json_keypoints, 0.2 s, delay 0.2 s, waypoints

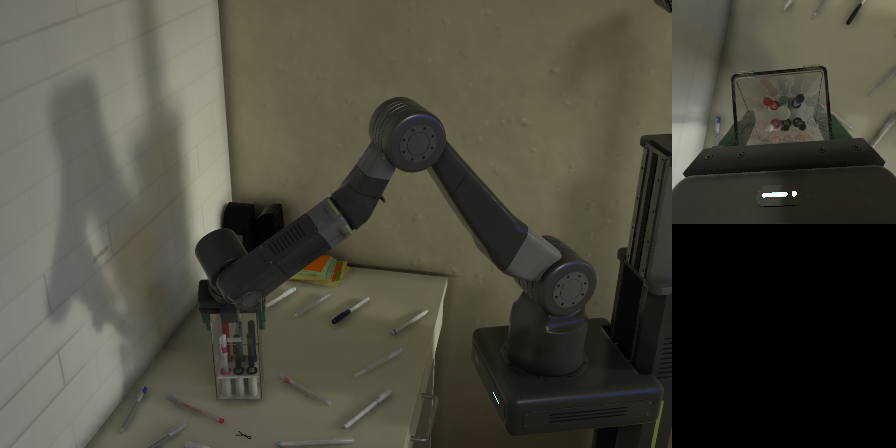R 654 -60 161, -5 -48 -88, -99 11 0, 88. Base. Camera 630 1256 977, -12 -90 -43, -99 13 -1
{"arm": {"points": [660.1, -2.4, 266.1, 707.4, -65.5, 160.8, 600.2, -53.5, 160.7]}, "base": [0.0, 0.0, 0.000]}

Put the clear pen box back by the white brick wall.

{"arm": {"points": [660.7, -3.3, 276.0, 705.2, -66.4, 170.7, 603.1, -55.0, 170.9]}, "base": [0.1, -0.7, 0.000]}
